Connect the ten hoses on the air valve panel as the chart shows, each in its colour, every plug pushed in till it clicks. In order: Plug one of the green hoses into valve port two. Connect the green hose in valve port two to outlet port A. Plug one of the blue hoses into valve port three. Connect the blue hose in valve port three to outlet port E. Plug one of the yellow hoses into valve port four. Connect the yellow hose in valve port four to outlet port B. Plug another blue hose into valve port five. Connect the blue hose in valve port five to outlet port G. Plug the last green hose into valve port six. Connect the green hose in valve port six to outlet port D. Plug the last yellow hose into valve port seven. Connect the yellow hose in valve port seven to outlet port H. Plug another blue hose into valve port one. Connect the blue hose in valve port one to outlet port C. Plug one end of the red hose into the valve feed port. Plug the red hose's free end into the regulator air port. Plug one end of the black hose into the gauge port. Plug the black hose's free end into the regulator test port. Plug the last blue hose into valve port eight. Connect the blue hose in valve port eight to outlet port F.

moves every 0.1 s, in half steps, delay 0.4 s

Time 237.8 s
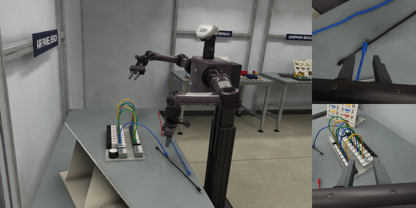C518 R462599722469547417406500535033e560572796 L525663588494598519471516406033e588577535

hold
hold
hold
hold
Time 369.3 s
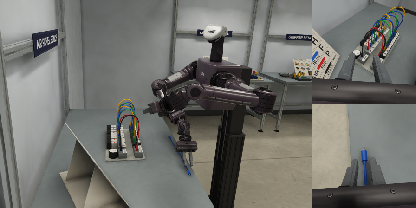C518 R551678552509569428401500488021e512602666 L494599543443547567576500565033e612569508

R503506495
R501504497
hold
hold
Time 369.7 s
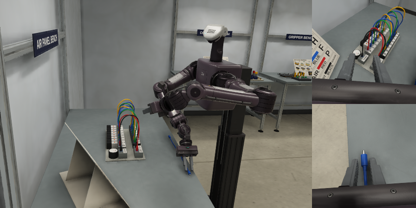C518 R551681549509568428401500488021e515604663 L494599543443547567576500565033e612569508

R503498501498500501479
hold
hold
hold
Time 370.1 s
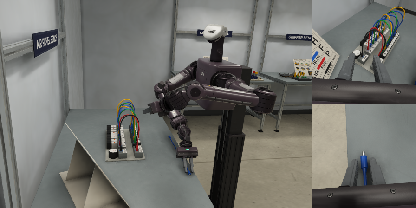C518 R551682548509568428401500488021e515604662 L494599543443547567576500565033e612569508

hold
hold
hold
hold
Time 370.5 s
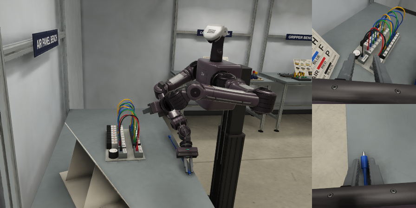C518 R552682548508568427401500488012e515604662 L494599543443547567576500565033e612569508

R496476508
R490454514
R477440528502502499500
R466434540501504496500
R455430550501514483500
R448430556503524470500e471472574
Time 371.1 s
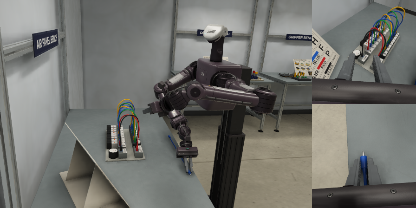C518 R551679549508568427401500489012e513602664 L494599543443547567576500565033e612569508

R445430559504530461500e476474579
R443432560505534456500
R443434560506538454500
R441436558506540454500
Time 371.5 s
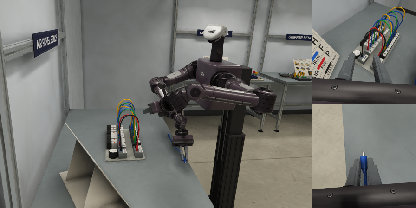C518 R542664558509568427400509497012e506594678 L494599543443547567576500565033e612569508

R441436558508540453500
R441434558510540451500
R438434557510542451500
R438434557510544453500
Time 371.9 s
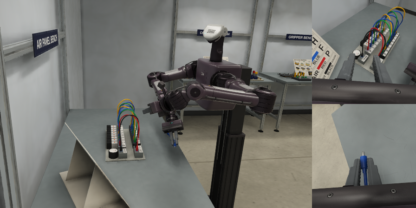C518 R529649571511568427412541524012e503591696 L494599543443547567576500565033e612569508

R438434557511544455500
R438432555511544455500
R437432553513546456500
R437432553514546458500
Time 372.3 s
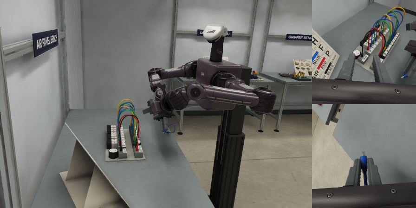C518 R515635583513568428443565551012e505586710 L494599543443547567576500565033e612569508

R437432553513546460500
R438432551512544465500e502458514
R444438547509538470500 Le491506499
R452446540507532477500
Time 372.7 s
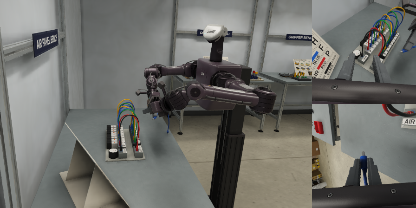C518 R501620595511570430488571569012e506580718 L494599543443547567576500565033e612569508

R463458530506520486500
R477470522503508495500
R491484511
hold
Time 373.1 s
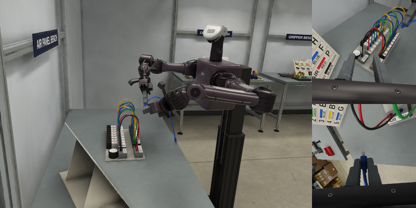C518 R488606606508573432528563572012e507573721 L494599543443547567576500565033e612570508

R501500504500500500500
hold
hold
R503498501
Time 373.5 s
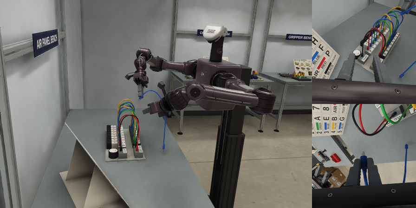C518 R483601609507574433535561571012e507570721 L494599543443547567576500565033e612570508

hold
hold
hold
B500498500
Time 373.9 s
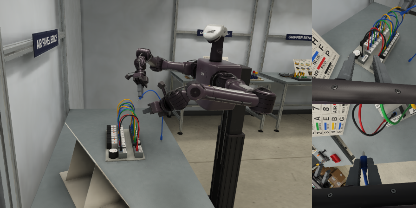C518 R483601609507574433535561571012e507570721 L494599543443547567576500565033e612570508

B500490500
B500476500
B500462499
B501451499
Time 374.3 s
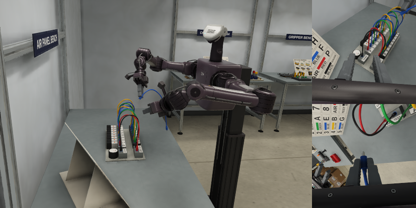C518 R483601609507574433535561571012e507570721 L494599543443547567576500565033e612570508

B501444499
B501443499
B500446499
B500453499
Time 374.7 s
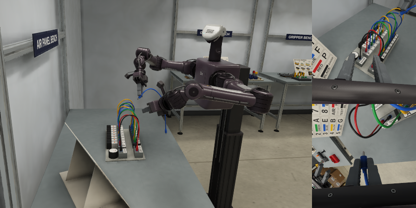C518 R481601621507575434535560572012e504571737 L491599554443547567576500565033e609570523

B500464500
B500478500
hold
hold
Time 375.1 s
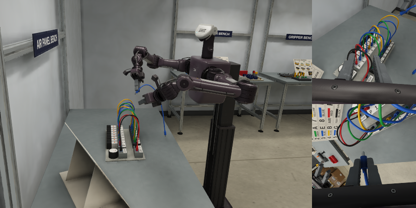C518 R475601649507574433536561571012e500570760 L485599583443548567576500565033e604570546

hold
hold
hold
hold
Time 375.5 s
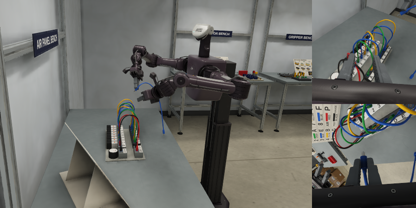C518 R474601655507574433536561571012e498570765 L484599589443548567576500565033e603570552

hold
hold
hold
R503498501 L503498501
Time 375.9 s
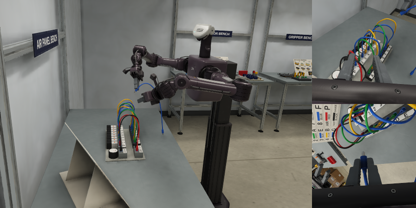C518 R474601653506574434536561571012e499570766 L485599587443547567576500565033e603570552

hold
R502498506
hold
hold
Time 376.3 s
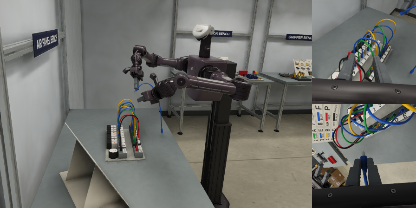C518 R474601654507574433536561571012e499570766 L485599588443547567576500565033e603570552

hold
hold
hold
hold
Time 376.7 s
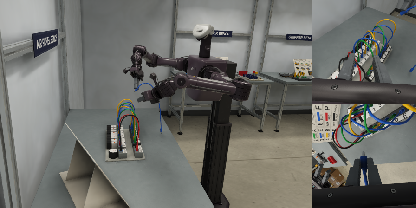C518 R474601654506574433536561571012e499570766 L485599588443548567576500565033e603570552

hold
hold
hold
hold
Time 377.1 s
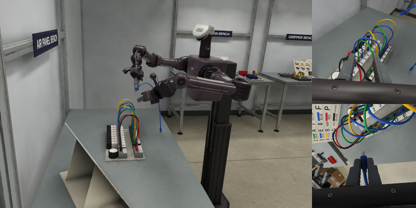C518 R474601654507574433536561571012e499570766 L485599588443547567576500565033e603570552

hold
hold
R493508519
R483516539
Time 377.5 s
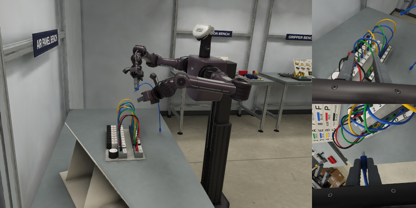C518 R474601654507574433536561571012e499570766 L485599588443547567576500565033e603570552

R475520560499500498500
R471520574501498496500
R464526580501498496500
R462536579501498496500
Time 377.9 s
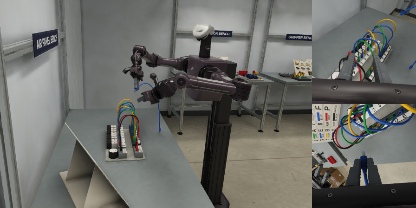C518 R473603656506574434536561571012e500571768 L485599588443547567576500565033e603570552

R463550575501498496500
R463560568500498494500
R464570558500498494500
R468580546503498495500
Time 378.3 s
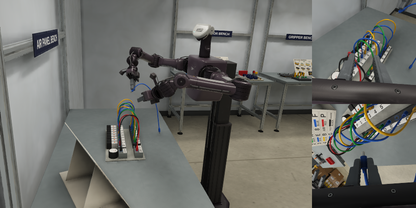C518 R465608672509574434536560572012e504573777 L485599588443547567576500565033e603570552

R470586532503498495500
R471586522503498495500
R471576503501500496500
R472560484503502495500
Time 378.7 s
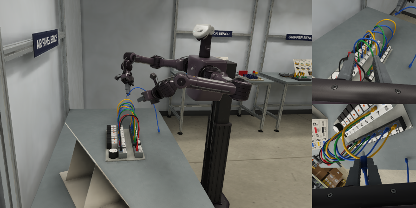C518 R456625687514574434538557573012e506577778 L485599588443548567576500565033e603570552

R478536471504516486500
R487516464506530479500
R491512463507538475500
R489516466506540473500
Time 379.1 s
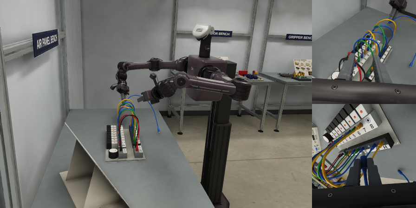C518 R450641688518574435540555574012e501581770 L485599588443548567576500565033e603570552

R491526471506542471500
R492530475506542471500
R495534478506542471500
R497536482506540471500
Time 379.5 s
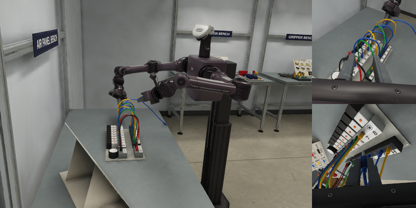C518 R446646680515574435564543564012e499585763 L485599588443547567576500565033e603570552

R498538488504538474500
R500540492503536476500
R501536496502532479500
R502530499503524482500
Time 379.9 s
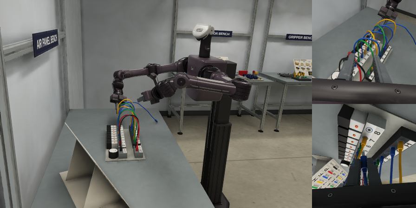C518 R444653674511574434589523540012e499592759 L485599588443548567576500565033e603570552

R501522502502516487500
R501514502500512494500
R503504503499506498500
R503500503
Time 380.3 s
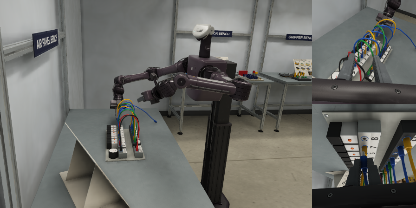C518 R443662672508574433599504516012e501597758 L485599588443547567576500565033e603570552

hold
hold
hold
hold
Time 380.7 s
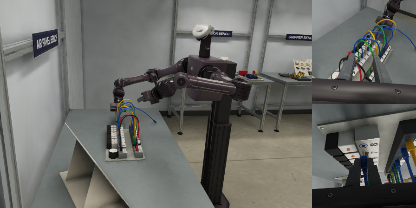C518 R443665672506574433600500509012e501599758 L485599588443547567576500565033e603570552

hold
hold
hold
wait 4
R503498503499500498500
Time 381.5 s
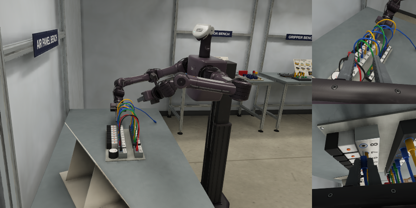C518 R443665672507574433600500510012e501599757 L485599588443547567576500565033e603570552

R504502505
R504506505
R503508503497498499500
R503508503
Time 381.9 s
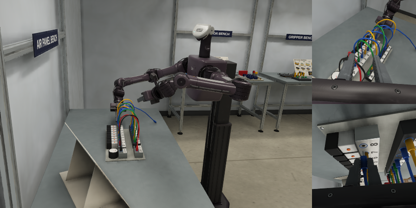C518 R443665672507574433600500510012e501599757 L485599588443547567576500565033e603570552

R505508503
R505508503
R503508501
R503508501
